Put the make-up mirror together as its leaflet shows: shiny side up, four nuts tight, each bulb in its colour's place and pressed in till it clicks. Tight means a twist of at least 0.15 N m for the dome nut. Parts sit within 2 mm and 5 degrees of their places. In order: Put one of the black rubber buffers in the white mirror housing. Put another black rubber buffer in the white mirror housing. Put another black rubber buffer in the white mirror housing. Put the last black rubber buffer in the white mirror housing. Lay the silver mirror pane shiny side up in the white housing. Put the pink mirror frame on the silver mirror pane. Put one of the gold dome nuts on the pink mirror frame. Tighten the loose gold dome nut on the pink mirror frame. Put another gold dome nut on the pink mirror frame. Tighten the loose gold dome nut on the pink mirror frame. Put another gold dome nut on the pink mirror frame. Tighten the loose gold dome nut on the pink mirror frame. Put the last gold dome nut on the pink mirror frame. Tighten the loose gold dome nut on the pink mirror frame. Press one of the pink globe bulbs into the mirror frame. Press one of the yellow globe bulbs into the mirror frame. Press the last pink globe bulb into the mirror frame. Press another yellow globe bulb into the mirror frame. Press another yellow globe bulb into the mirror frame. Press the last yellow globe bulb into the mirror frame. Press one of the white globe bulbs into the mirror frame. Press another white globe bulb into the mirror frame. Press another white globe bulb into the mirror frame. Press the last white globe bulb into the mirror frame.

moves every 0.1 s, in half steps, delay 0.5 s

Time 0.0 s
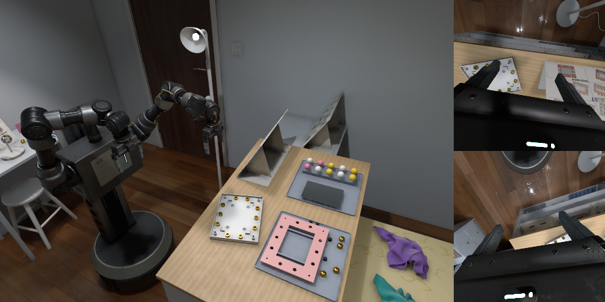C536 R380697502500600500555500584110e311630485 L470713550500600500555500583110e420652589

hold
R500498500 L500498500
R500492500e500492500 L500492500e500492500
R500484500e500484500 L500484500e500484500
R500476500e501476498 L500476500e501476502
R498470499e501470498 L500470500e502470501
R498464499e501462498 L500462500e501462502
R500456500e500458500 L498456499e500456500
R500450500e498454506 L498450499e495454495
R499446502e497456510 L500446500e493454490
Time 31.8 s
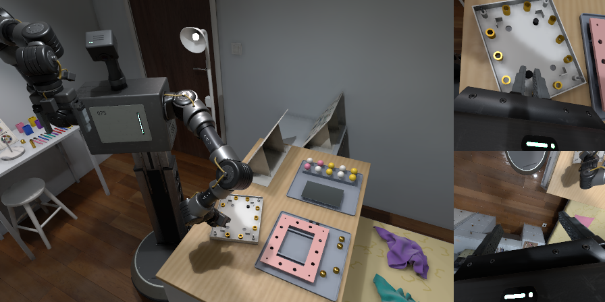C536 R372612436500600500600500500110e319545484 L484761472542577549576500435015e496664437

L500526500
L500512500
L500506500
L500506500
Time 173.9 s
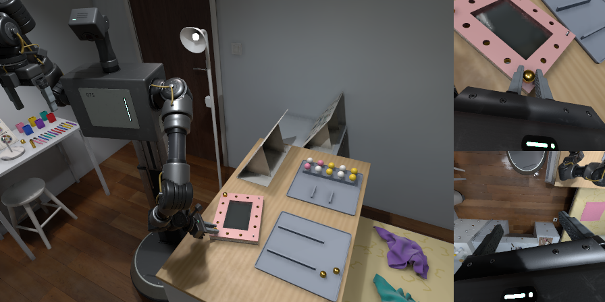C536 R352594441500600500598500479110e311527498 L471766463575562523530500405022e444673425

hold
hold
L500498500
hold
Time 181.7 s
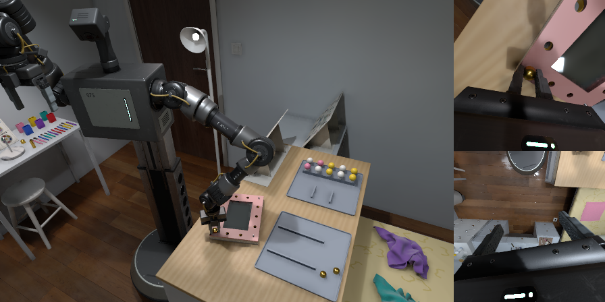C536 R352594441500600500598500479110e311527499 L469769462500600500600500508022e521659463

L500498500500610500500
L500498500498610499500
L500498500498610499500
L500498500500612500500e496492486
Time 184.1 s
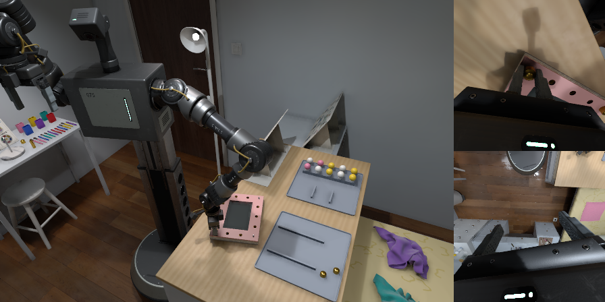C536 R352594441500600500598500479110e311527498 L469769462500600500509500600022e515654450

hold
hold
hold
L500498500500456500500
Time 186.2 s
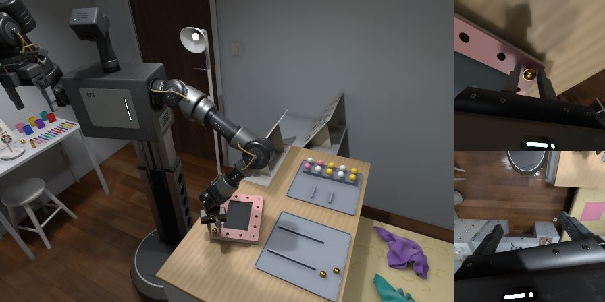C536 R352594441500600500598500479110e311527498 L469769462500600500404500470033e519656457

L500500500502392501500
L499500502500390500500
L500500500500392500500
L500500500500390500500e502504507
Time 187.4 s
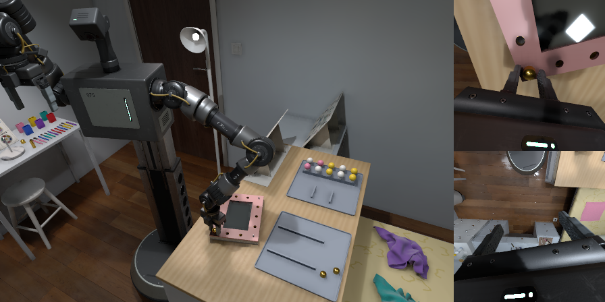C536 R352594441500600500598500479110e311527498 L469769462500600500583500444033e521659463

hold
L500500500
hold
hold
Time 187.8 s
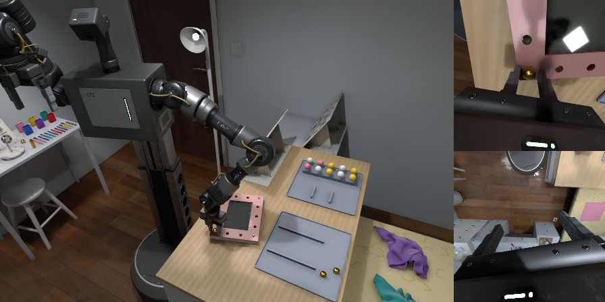C536 R352594441500600500598500479110e311527498 L469769462500600500589500453030e521659464

L500500500500546500500
L500500500500594500500e496496486
L500500500500616500500
L500500500500614500500
L500500500500614500500
L500500500500616500500
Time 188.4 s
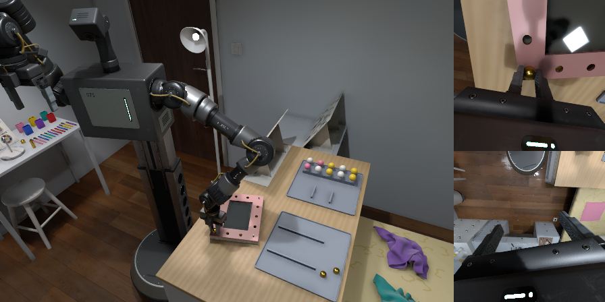C536 R352594441500600500598500479110e311527498 L469769462500600500587500451022e521659464

L500500500500618500500e494494486
L500500500498616499500
L500500500498614499500
L500500500500616500500
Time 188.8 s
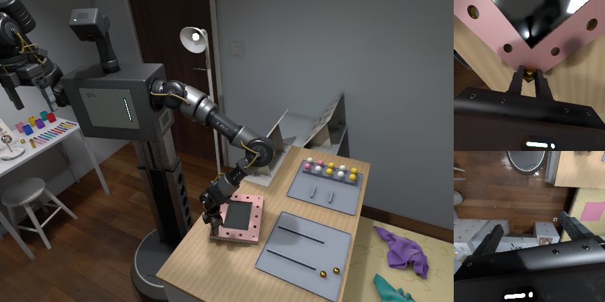C536 R352594441500600500598500479110e311527499 L469769462499600500525500403022e520658461

L500500500500616500500e494494484
L500500500498616499500
L500500500500616500500
L500500500500616500500
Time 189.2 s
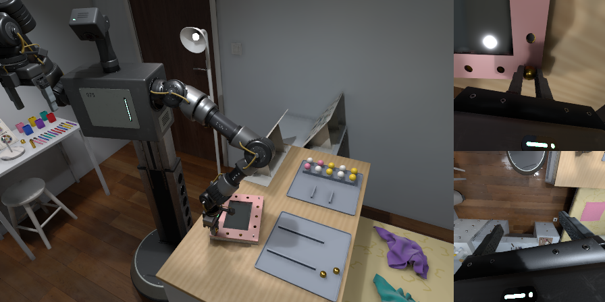C536 R352594441500600500598500479110e311527498 L469769462500600500453500412022e519657459

L500500500500616500500
L500500500500616500500e494494484
L500500500500616500500
L500500500500616500500
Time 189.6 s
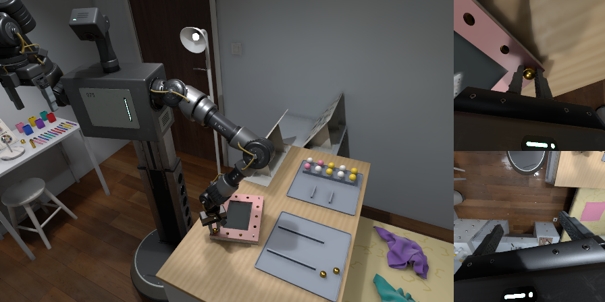C536 R352594441500600500598500479110e311527498 L469769462500600500401500485022e518656456

L500500500499616502500e493494488
L500500500500614500500
L500500500500616500500
L500500500500606500500
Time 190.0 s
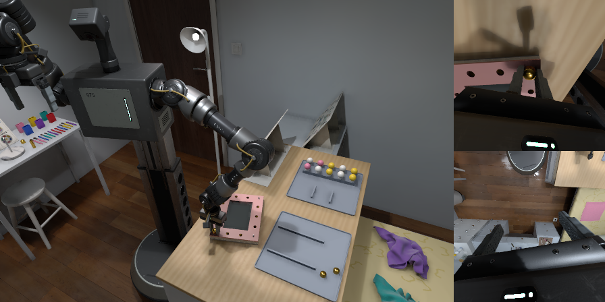C536 R352594441500600500598500479110e311527499 L469769462500600500423500564022e517655453

L500500500500570500500
L500498500500528500515
L500498500500504500511
hold
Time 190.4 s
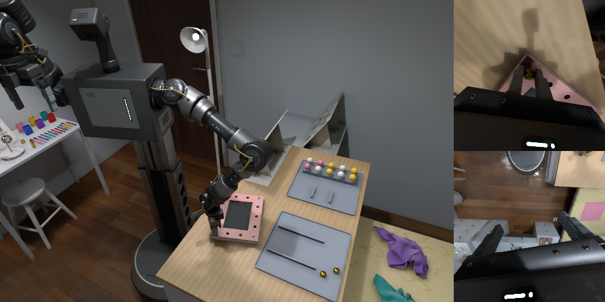C536 R352594441500600500598500479110e311527498 L469769462500600500486500599022e516654451

hold
hold
hold
L499500502500456500500e501500502
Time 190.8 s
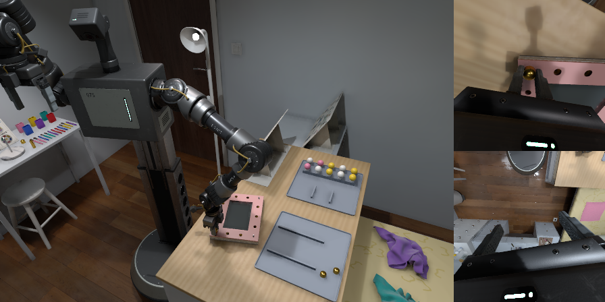C536 R352594441500600500598500479110e311527498 L469769462500600500537500593022e515654450

L499500502500414500500
L500500500500392500500
L500500500500392500500
L500500500500390500500e505504510
L500500500500392500500
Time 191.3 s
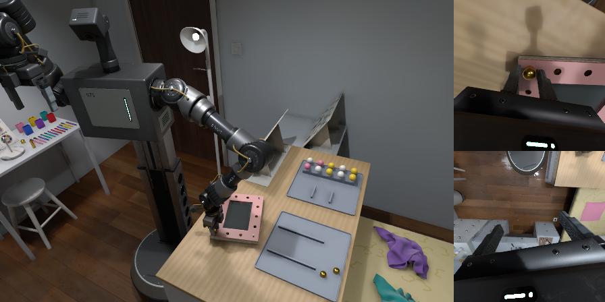C536 R352594441500600500598500479110e311527498 L469769462500600500536500593033e515654450

L498500499500392500500
L500500500500392500500
L500500500500392500500
L500500500500390500500e504504509
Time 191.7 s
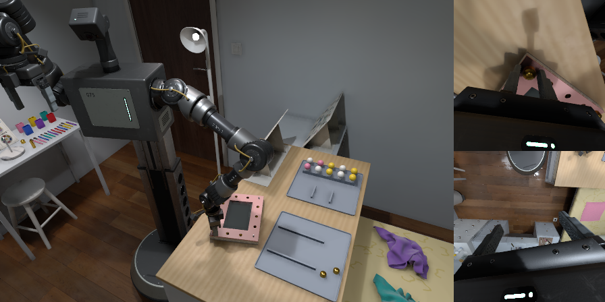C536 R352594441500600500598500479110e311527498 L469769462500600500469500595033e516654452

L500500500500392500500
L498500499500392500500
L500500500500392500500
L500500500500392500500
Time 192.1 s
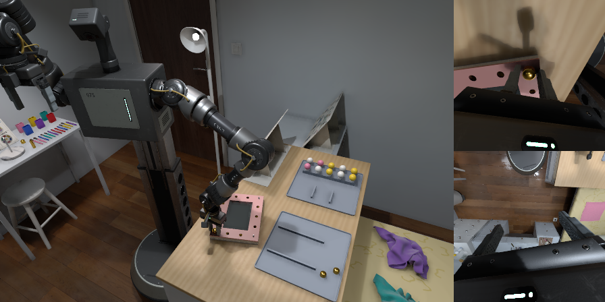C536 R352594441500600500598500479110e311527498 L469769462500600500407500536033e518656456

L500500500500392500500e501502504
L500500500500392500500
L498498499500392500500
L499500502502392501500
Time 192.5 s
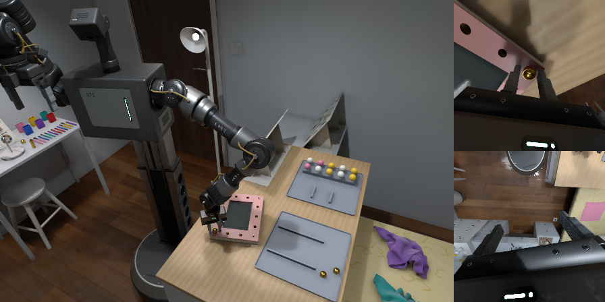C536 R352594441500600500598500479110e311527499 L469769462499600500409499459033e519657458

L500500500502392501500
L502500501500392500500
L500500500500392500500e503502505
L499500502500392500500
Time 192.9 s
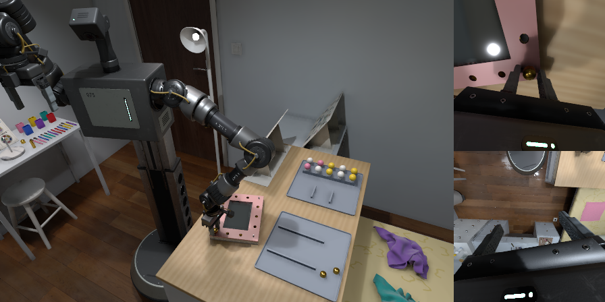C536 R352594441500600500598500479110e311527498 L469769462500600499455499411033e519657459

L498498499500392500500
L500498500502398501500
L500500500500436500500
L500500500500476500500
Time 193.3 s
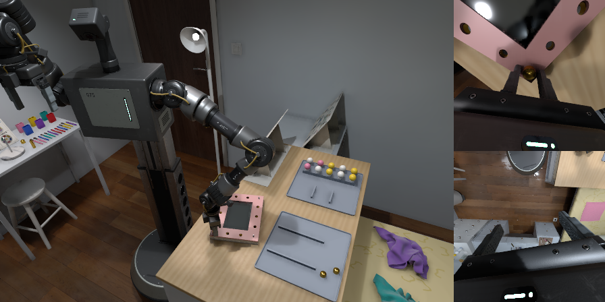C536 R352594441500600500598500479110e311527498 L469769462500600500541500409033e520658462

hold
hold
hold
L500500500500500500479
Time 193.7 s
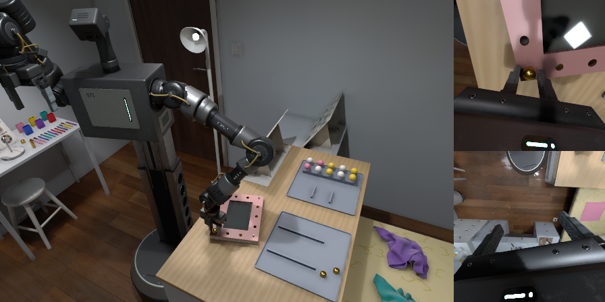C536 R352594441500600500598500479110e311527499 L469769462500600500589500454033e521659463

hold
hold
hold
hold
hold
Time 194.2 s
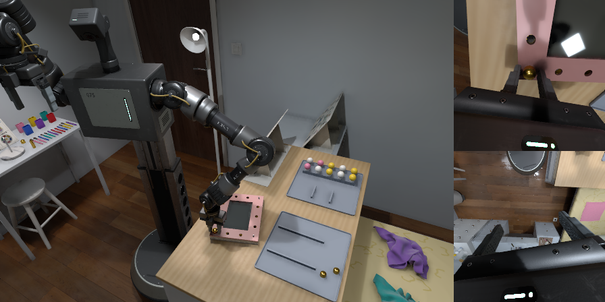C536 R352594441500600500598500479110e311527499 L469769462500600500593500463033e521659464

L499500502500544500500
L499500502500588500500
L500500500500610500500e496494486
L500500500500612500500
L500500500500610500500
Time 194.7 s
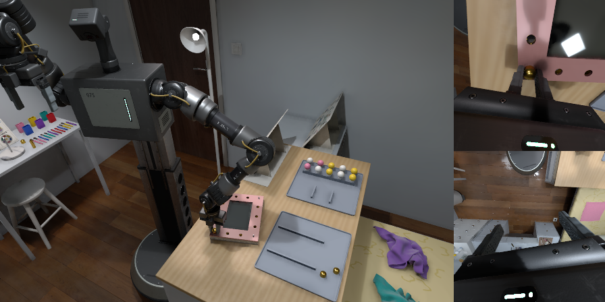C536 R352594441500600500598500479110e311527499 L469769462500600500593500464022e521659464

L500500500498610499500
L500500500498612499500e496494486
L500500500500612500500
L500500500500612500500
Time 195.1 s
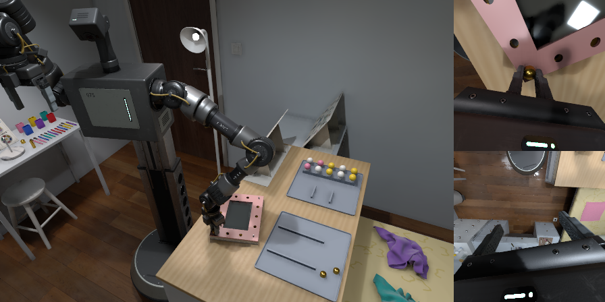C536 R352594441500600500598500479110e311527499 L469769462500600500556500417022e520658462

L500500500500610500500
L500500500500610500500
L500500500498608499500
L500500500498610499500e496494486
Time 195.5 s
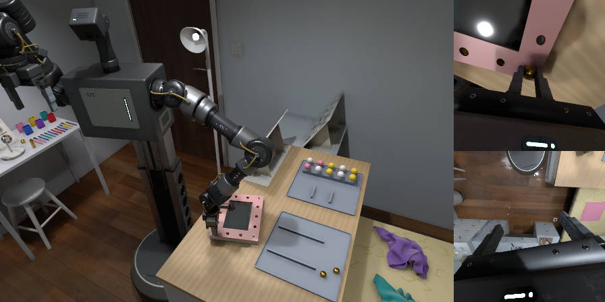C536 R352594441500600500598500479110e311527498 L469769462500600500469500405022e519657459

L500500500500610500500
L500500500500610500500
L500500500500610500500
L500500500500610500500
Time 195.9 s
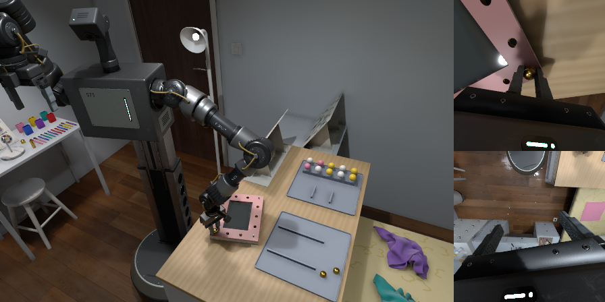C536 R352594441500600500598500479110e311527498 L469769462500600500411500455022e519657458

L500500500500610500500e494494484
L500500500500612500500
L500500500500610500500
L500498500500610500500
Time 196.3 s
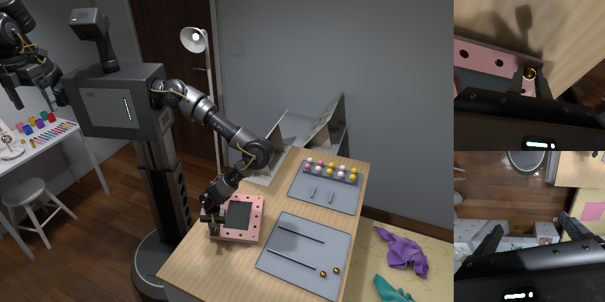C536 R352594441500600500598500479110e311527498 L469769462500600500406500533022e518656455

L500498500500610500500e492494485
L500498500500612500500
L500498500500602500500
L500498500500566500500
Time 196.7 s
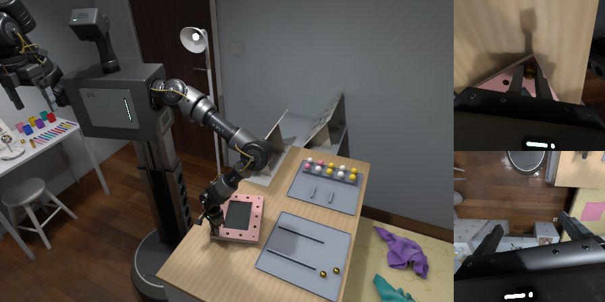C536 R352594441500600500598500479110e311527499 L469769462500600500458500591022e516655452

L500498500500526500514
L500498500500506500511
hold
hold
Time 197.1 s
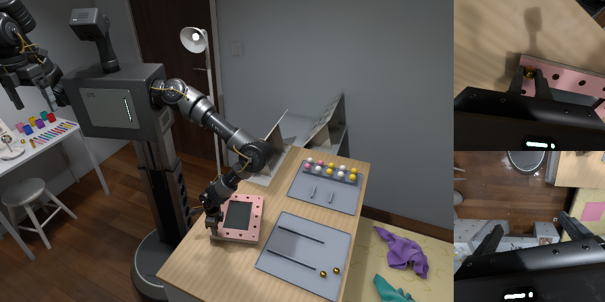C536 R352594441500600500598500479110e311527499 L469769462500600500534500594022e515654450

hold
hold
hold
hold
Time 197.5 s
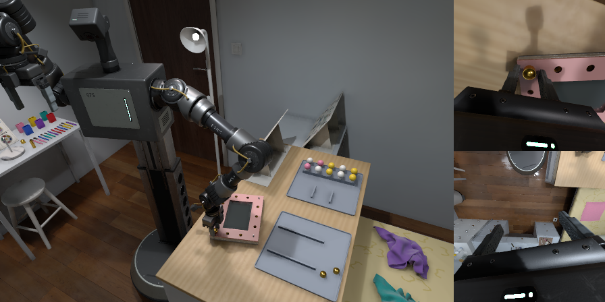C536 R352594441500600500598500479110e311527499 L469769462500600500545500589033e515653449

L499500502500456500500
L499500502500412500500e504502507
L499500502500392500500
L498500499500392500500
L500500500500390500500
L500500500500392500500
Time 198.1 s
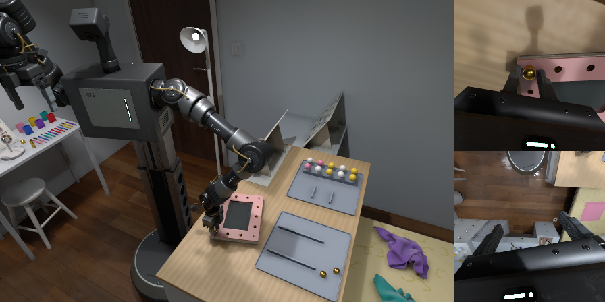C536 R352594441500600500598500479110e311527499 L469769462500600500543500590033e515653449

L500500500500392500500e505504510
L500500500500390500500
L500500500500392500500
L499500502500394500500
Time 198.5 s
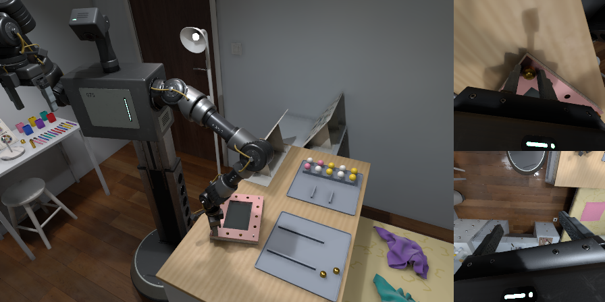C536 R352594441500600500598500479110e311527498 L469769462500600500458500591033e516655452

L499500502500392500500
L500500500500392500500e502502507
L500500500500392500500
L498498499500392500500
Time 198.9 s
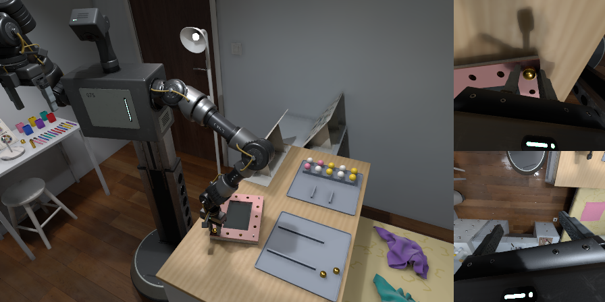C536 R352594441500600500598500479110e311527499 L469769462500600500406500534033e518656455

L500500500502390501500
L500500500500392500500
L502500501500392500500e502502507
L500498500500392500500
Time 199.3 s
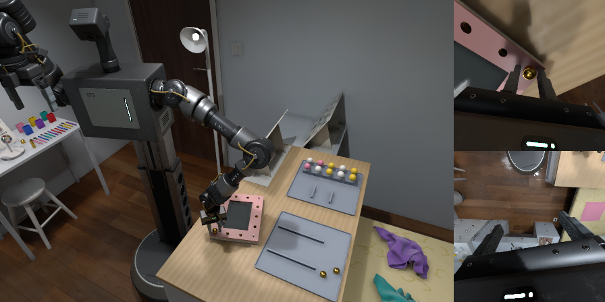C536 R352594441500600500598500479110e311527499 L469769462500600500405500468033e519656457

L501500498500392500500
L499500502500392500500
L499500502500390500500
L498500499500392500500e501504504
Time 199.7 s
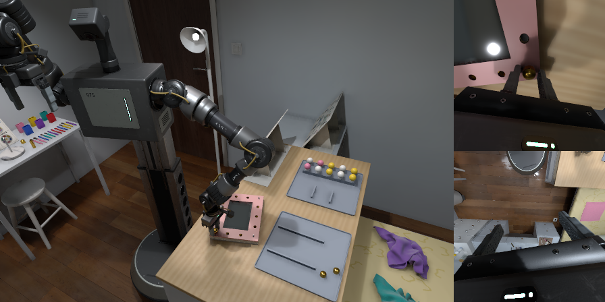C536 R352594441500600500598500479110e311527498 L469769462500600500465500406033e520657460

L500500500502392501500
L500500500502400501500
L500500500500436500500
hold
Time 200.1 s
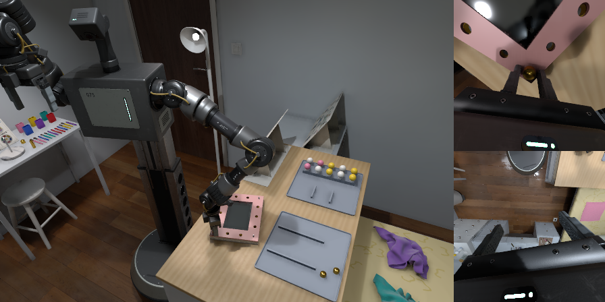C536 R352594441500600500598500479110e311527498 L469769462500600500533500406033e520658462

L500500500500496500500
hold
L500498500500500500479
hold
